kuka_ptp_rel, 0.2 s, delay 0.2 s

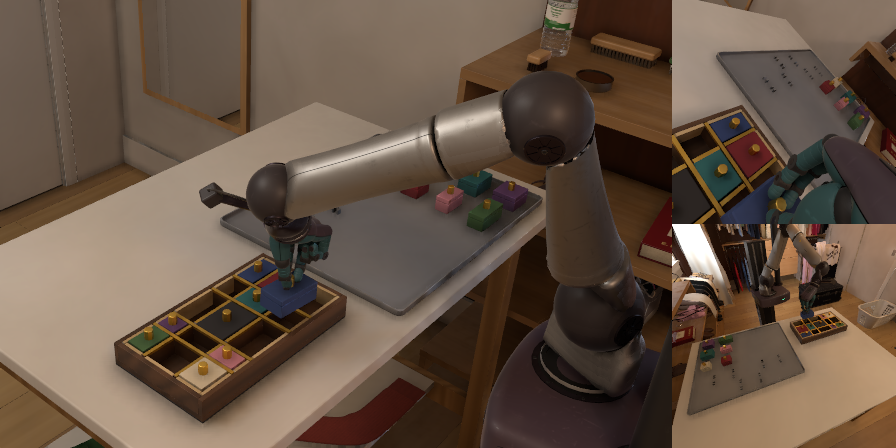R joints -60 29 -43 100 -20 64 106, 489 87 127, 0 -1 -100, 24 -97 1, 6, tips 15 35 125, 24 57 125, 6 57 126, -10 42 60, -22 40 54. Torso joints 585. Base. Camera -55 990 880, 39 -75 -53, -87 -50 6

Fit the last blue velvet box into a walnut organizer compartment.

PTP_REL {A1 0.06, A2 1.07, A3 0.46, A4 -0.57, A5 0.49, A6 -0.18, A7 0.49}
GRIP(0.0)
